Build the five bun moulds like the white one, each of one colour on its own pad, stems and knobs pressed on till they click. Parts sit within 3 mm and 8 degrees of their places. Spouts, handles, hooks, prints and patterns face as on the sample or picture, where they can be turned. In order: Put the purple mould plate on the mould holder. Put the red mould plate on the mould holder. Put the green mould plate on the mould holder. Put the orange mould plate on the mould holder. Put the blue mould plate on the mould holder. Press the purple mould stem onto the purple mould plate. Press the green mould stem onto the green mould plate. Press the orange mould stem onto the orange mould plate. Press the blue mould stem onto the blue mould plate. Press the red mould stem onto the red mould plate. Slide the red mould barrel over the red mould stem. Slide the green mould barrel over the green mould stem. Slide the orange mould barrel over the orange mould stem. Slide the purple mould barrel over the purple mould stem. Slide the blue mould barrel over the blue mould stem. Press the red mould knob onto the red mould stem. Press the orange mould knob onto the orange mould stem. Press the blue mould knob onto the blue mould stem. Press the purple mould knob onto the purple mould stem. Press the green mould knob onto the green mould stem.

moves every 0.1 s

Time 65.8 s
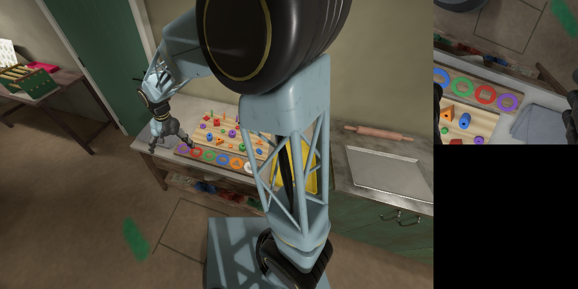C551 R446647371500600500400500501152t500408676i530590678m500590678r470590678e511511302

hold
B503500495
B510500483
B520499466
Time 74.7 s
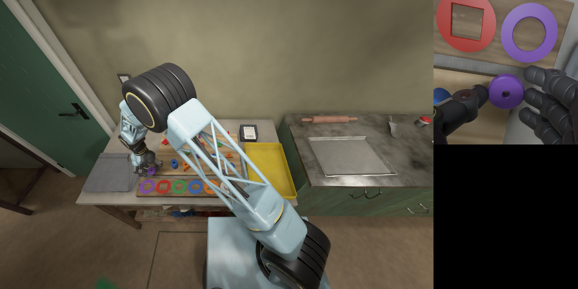C551 R402704369498600500401498489043t500467675i530530677m500533678r470530678e469551326

R484503452
R486505457
R491509471
R495511485
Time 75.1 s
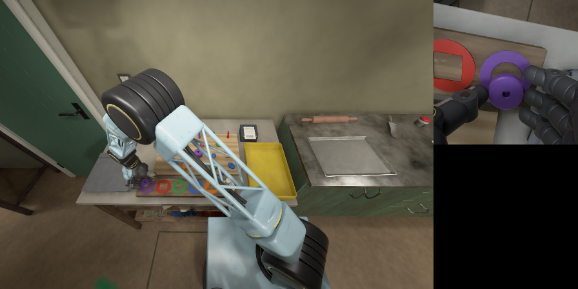C551 R397707355498600500401498489043t500467675i530530677m500533678r470530678e463550318

R498508495
hold
hold
hold
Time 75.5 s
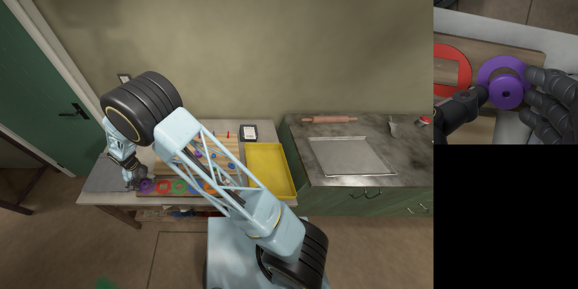C551 R396709353498600500401498489043t500467675i530530677m500533678r470530678e462551317

hold
hold
R502505500
R503510501500500499500
R502513501e492509499
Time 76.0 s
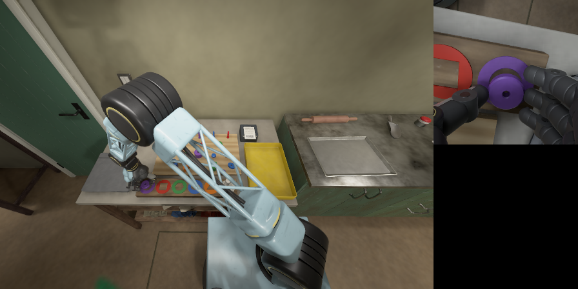C551 R397711353499600499401499489043t500467675i530530677m500533678r470530678e461552318

R500512500
R501509500
R501506501
R501503501
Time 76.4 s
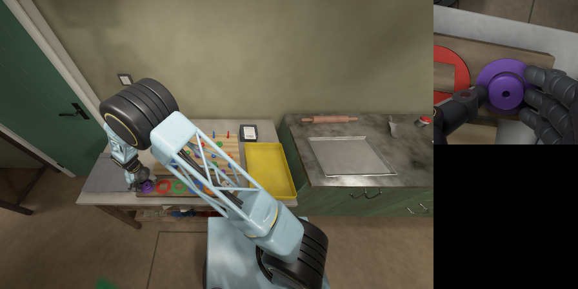C551 R397715353499600499401499489043t500467675i530530677m500533678r470530678e459555318

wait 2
Rt500503500m500497500
R500499500t500501500m500499500
Rt500499500m500501500
Ri500501500r500501500
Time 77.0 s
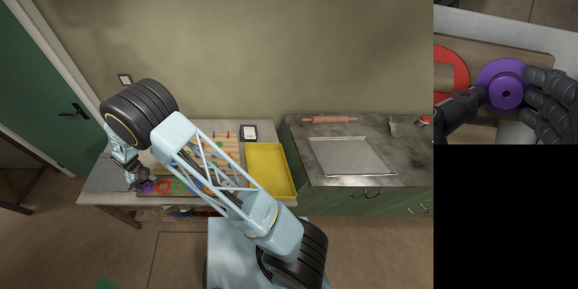C551 R397715354499600500401499489044t500466675i530530677m500534678r470529678e459555318

Rt500499500i500502500m500501500r500502500
Rt500498500i500503500r500503500
Rt500495500i500506500m500504500r500507500
Rt500494500i500507501m500505500r500508500
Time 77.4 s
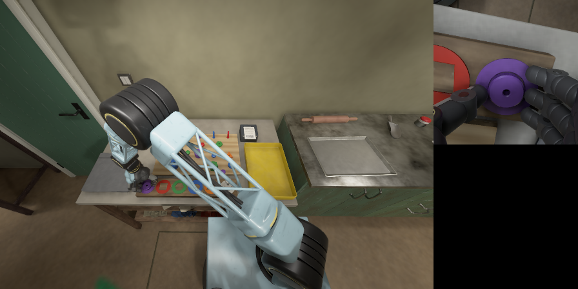C551 R397715354499600500401499489046t500465675i530532677m500534678r470532678e459555318

hold
hold
R501491503500501500500i500502500
R502483509500503500500
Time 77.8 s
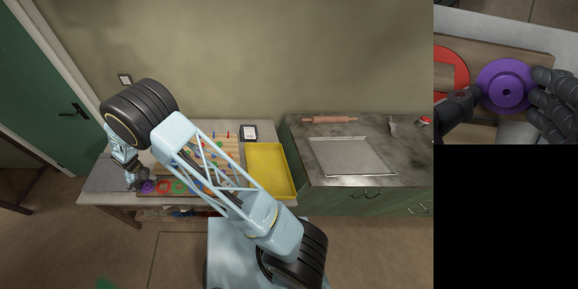C551 R397714354499600500401499490055t500460675i530538678m500539678r470539678e460554318

R503479525500506500500
R505482541500509500500
R505487552500511500500t500499500
R507491556500512500500
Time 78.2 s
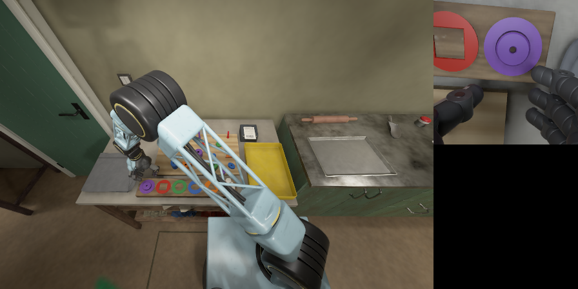C551 R399706369499600500400499502056t500460675i530539678m500539678r470539678e464553323

R507495557500512500500
R507498557500513500500
R507499557501513501500
R506499557501512501500e502521522
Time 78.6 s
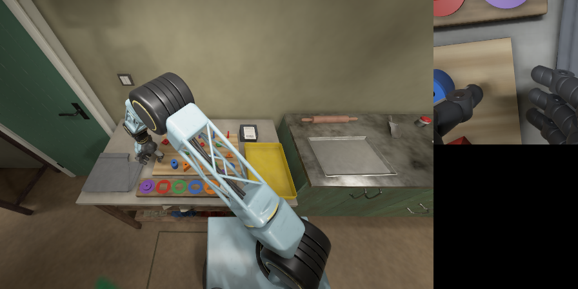C551 R402705393499600500402499520056t500459675i530539678m500539678r470539678e467560333

R507500557501512501500
R507501557500512500500
R506501557500512500500
R507501557501512500500
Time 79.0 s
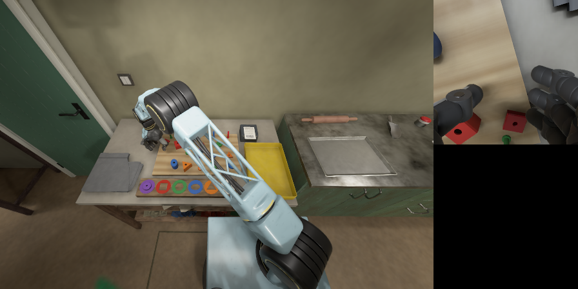C551 R405705417499600500407499537056t500459675i530539678m500539678r470539678e468572344

R506503555501512501500
R505505549501510501500
R505509535501507500500
R502512518501504500500
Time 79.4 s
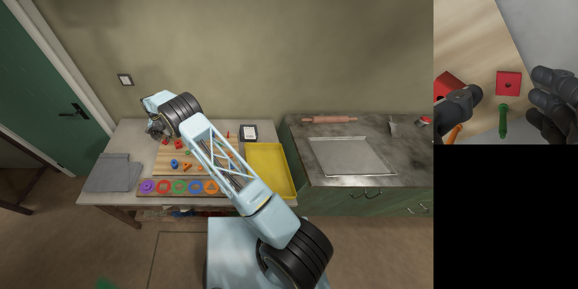C551 R407707437499600500414499550056t500459675i530539678m500539678r470539678e470587353

R501508506
R501503502
hold
hold
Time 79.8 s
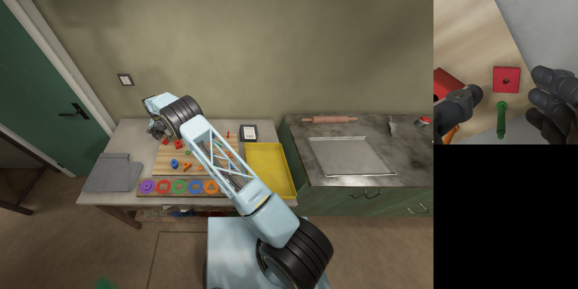C551 R408710439499600501414499551056t500459675i530539678m500539678r470539678e470590355

R499506499t500501500i500498500m500498500r500499500
R499512499i500499500m500499500
R499518500t500506500i500497500m500496500r500497500
R499519500t500500501i500499500m500499500r500500501
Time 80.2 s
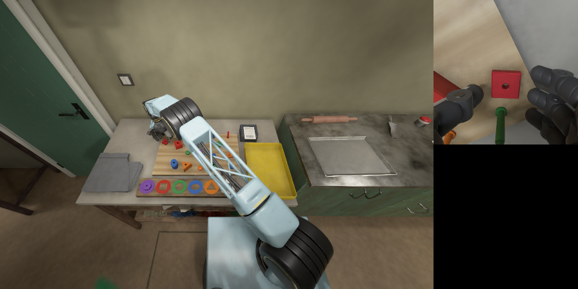C551 R407714439499600501414499551053t500461675i530538678m500537678r470538678e469593355

R500516500t500505500i500497500m500497500r500497500
R501511500t500499500i500500501m500501500r500499500
Rt500499500i500501500m500501500
Ri500501500r500501500
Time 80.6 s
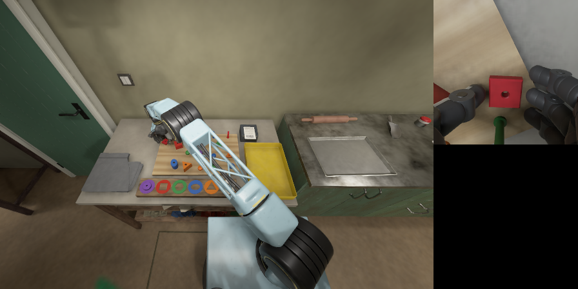C551 R407719439499600501414499551051t500462676i530537678m500537678r470537678e469596356

R500501500t500498500
hold
Rt500501500i500498500m500498500r500498500
R500502499t500505500i500494500m500495500r500495500
R500502499500499500500t500509500i500491500m500491500r500491500
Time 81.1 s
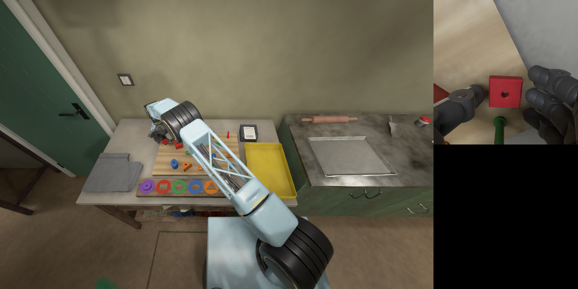C551 R407719439499600501414499551050t500462675i530535678m500535678r470535678e469597356

Rt500509500i500495500m500495500r500495500
R500502500500501501500t500504500i500495500m500495500r500495500
Rt500501500i500499500m500499500r500496500
Rt500502500i500498500m500498500r500499500
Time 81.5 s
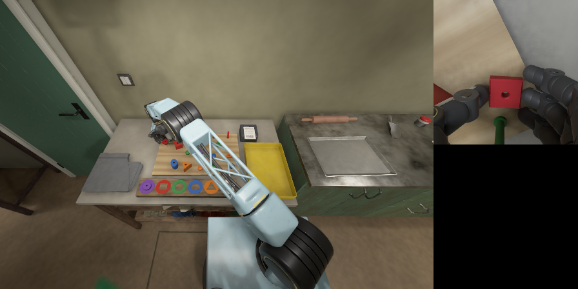C551 R407719439499600501414499552039t500468676i530529678m500530678r470528678e469596356

Rt500504499i500498499m500497499r500499499
hold
Rt500505499i500497499r500499500
Rm500497499
R500501499i500499500
R500494499
R500484496500499500500
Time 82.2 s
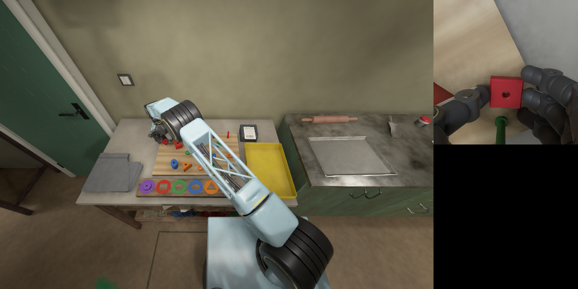C551 R408718438499600501414499552038t500469675i530526677m500530678r470527678e469595356

R502474485500497500500m500495499
R504470471500494500500i500499500e500454481
R507474459500492500500r500499500e501447475
R508482452500492500500
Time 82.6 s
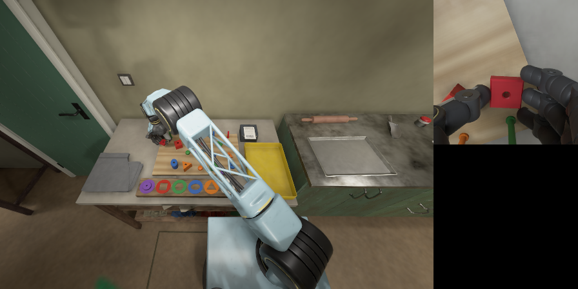C551 R409707426498600501410498544037t500469675i530526677m500530678r470526678e470578349

R509490448500491500500
R509493447500491499500
R508496446499491499500
R508498447499491500500
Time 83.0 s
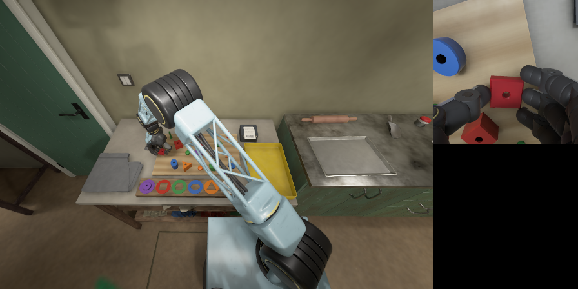C551 R413704403498600501405498531037t500469675i530526677m500530678r470526678e471560339

R509500448499491500500
R509499447499490499500
R509499446499490499500
R509500447499491499500e500479476
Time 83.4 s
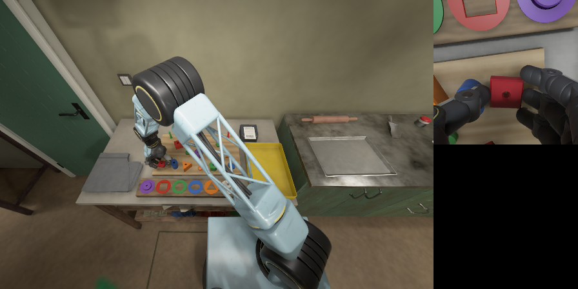C551 R416704383498600501402498519037t500469675i530526677m500530678r470526678e473549330

R509501447500491500500
R508501447500491500500
R508503450499492499500
R508505456499493499500
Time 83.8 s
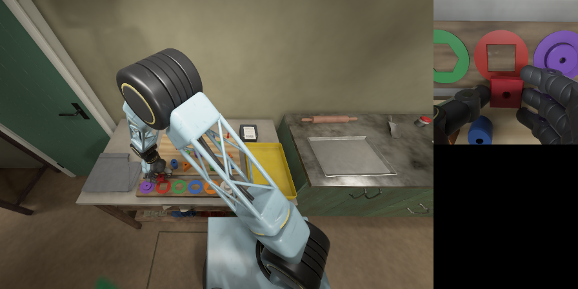C551 R419705361498600501400498507037t500469675i530526677m500530678r470526678e473542320

R505509470499495500500
R503511484500497500500
R501508495
R500503499
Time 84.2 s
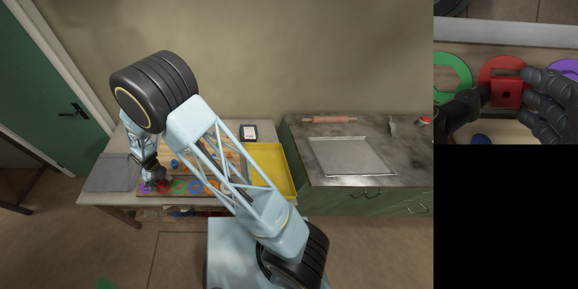C551 R420709353498600501400498501037t500469675i530526677m500530678r470526678e471541317

R500499500499500500500
hold
hold
R501508500
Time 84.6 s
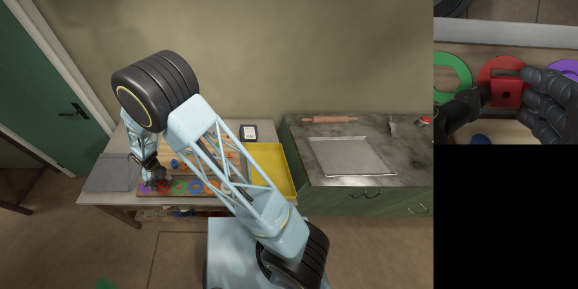C551 R420709353498600500400498501037t500469675i530526677m500530678r470526678e471542318

R502516500
R502517500
R500511500
R500505500
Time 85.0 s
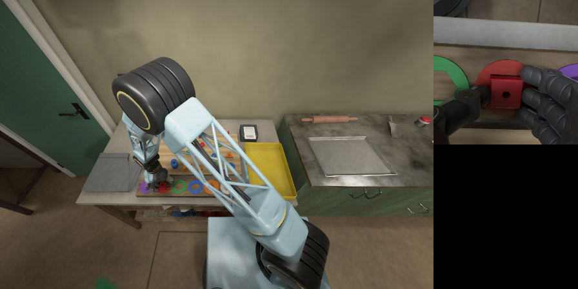C551 R420715353499600500400499501037t500469675i530526677m500530678r470526678e469545320

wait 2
R500500500t500502500m500497500
Rt500500501m500499500
Rt500499500i500501500m500501500r500501500
R501500500
Rt500498500i500502500m500501500r500502500
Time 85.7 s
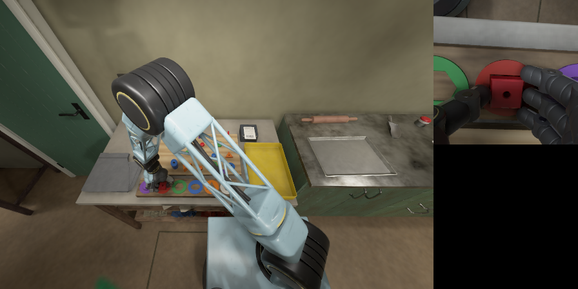C551 R420715353499600500400499501039t500469676i530526677m500532678r470526678e469546320

Ri500502500m500501500r500502500
Rt500494500i500506500m500505500r500506500
Rt500491500i500508500r500508500
Rt500490500r500507500
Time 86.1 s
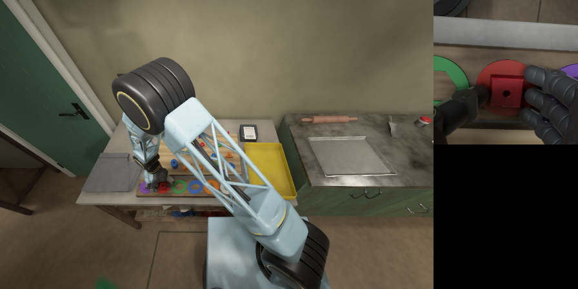C551 R421715353498600500400498501047t500464675i530532678m500536678r470532678e469546320

Rt500492500i500504500
R501496501t500497500i500503500r500503500
R503488503500499500500t500498500i500505500m500504499r500504500
R509482509500498500500t500500501
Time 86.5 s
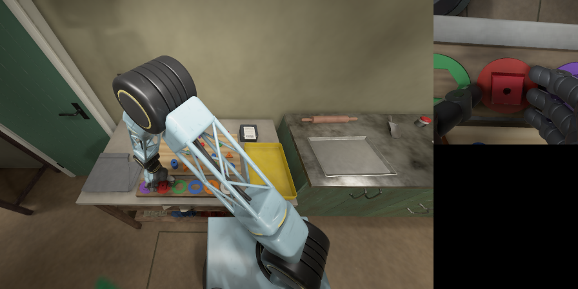C551 R421713353498600500400498501056t500458675i530537678m500537678r470537678e470544320

R520480520500496500500m500502500
R530483530500495500500
R537488536500494500500
R538492538500494500500e527494521
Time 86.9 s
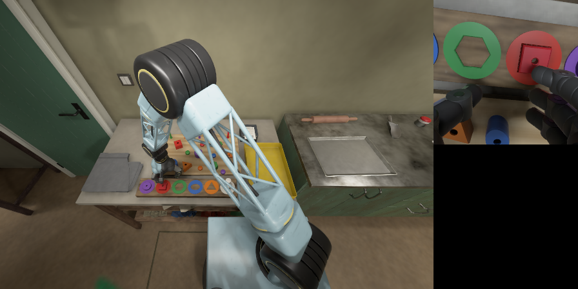C551 R432706364498600500400498494058t500458676i530539678m500540678r470539678e481539325

R539495538500494499500
R539497538500494499500
R539499538500494500500
R539500539500494500500
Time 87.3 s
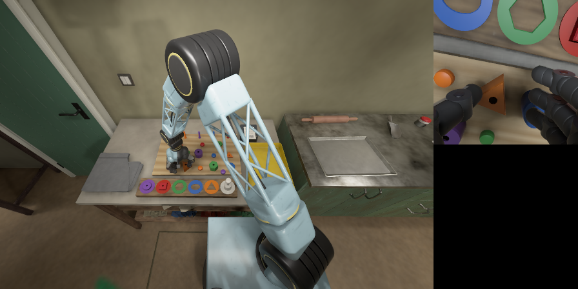C551 R447705378499600500401499486058t500458676i530540678m500540678r470539678e493538335

R539500539500493500500
R539499538500493500500
R540500539500494500500
R539500538500494500500
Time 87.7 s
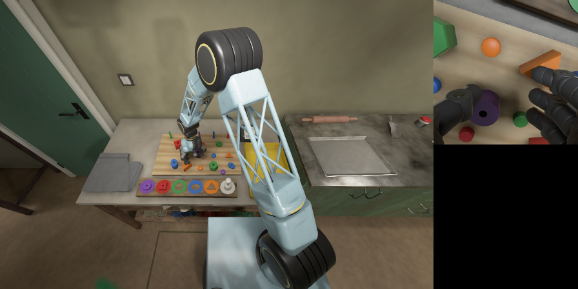C551 R463704394499600500403499476058t500458676i530540678m500540678r470539678e506540345

R538500538500494500500
R539499538500494500500
R539499539500494500500
R539501539500494500500e525509517
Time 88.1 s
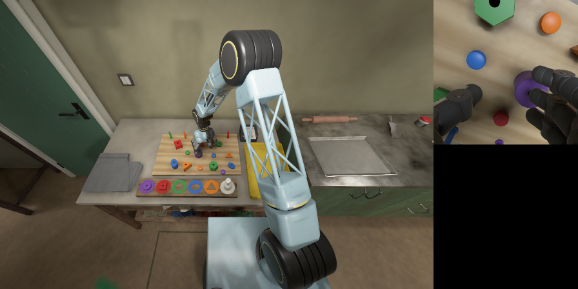C551 R482704412499600499406499466058t500458676i530540678m500540678r470539678e519543354

R539501539501493500500e524510516
R537502537501494500500e526512516
R536504535500494500500e526514517
R529507528500495500500e520514515
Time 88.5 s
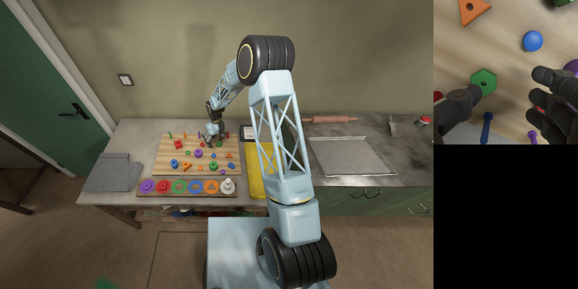C551 R498705428499600499409499458058t500458676i530540678m500540678r470539678e530548361

R518510518
R508510507
R503505503
hold
